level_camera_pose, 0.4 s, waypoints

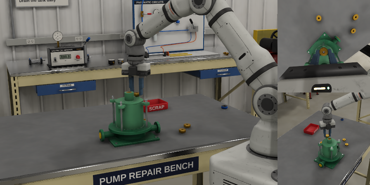R -17 369 1583, 0 100 0, 93 0 -36, 28. Camera 544, -1 23 97, 100 2 0
R496592646500600500593500464028

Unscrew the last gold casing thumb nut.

R495592646500600500583500556018
